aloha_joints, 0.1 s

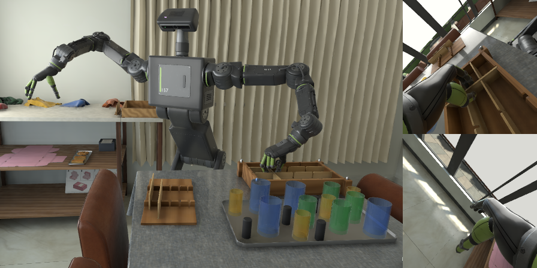R joints 31 120 -37 119 78 -55 63, 354 -524 1008, 0 0 -100, 78 -63 0, 96, tips 15 -12 123, 21 106 124, 4 106 125, -13 107 122, -28 104 102. L joints 44 97 -78 85 147 -61 -106, 292 506 804, 1 -6 -100, -41 91 -6, 12, tips 15 -34 123, 23 -61 125, 5 -60 124, -10 -40 66, -21 -39 60. Torso joints 374. Base. Camera 1454 669 1219, -91 -35 -24, -37 93 4
[0.768, 1.699, -1.366, 1.478, 2.567, -1.059, -1.852, 0.13, 0.015, -0.034, 0.123, 0.023, -0.061, 0.125, 0.005, -0.060, 0.124, -0.010, -0.040, 0.066, -0.021, -0.039, 0.060, 0.542, 2.087, -0.644, 2.081, 1.355, -0.956, 1.101, 1.00, 0.015, -0.012, 0.123, 0.021, 0.106, 0.124, 0.004, 0.106, 0.125, -0.013, 0.107, 0.122, -0.028, 0.104, 0.102, 0.374, 0.000, 0.000, 0.000]

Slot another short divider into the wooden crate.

[0.770, 1.700, -1.363, 1.480, 2.565, -1.060, -1.848, 0.18, 0.016, -0.031, 0.124, 0.023, -0.062, 0.126, 0.006, -0.063, 0.125, -0.010, -0.040, 0.066, -0.021, -0.039, 0.060, 0.543, 2.087, -0.644, 2.081, 1.355, -0.956, 1.101, 1.00, 0.015, -0.012, 0.123, 0.021, 0.106, 0.124, 0.004, 0.106, 0.125, -0.013, 0.107, 0.122, -0.028, 0.104, 0.102, 0.374, 0.000, 0.000, 0.000]
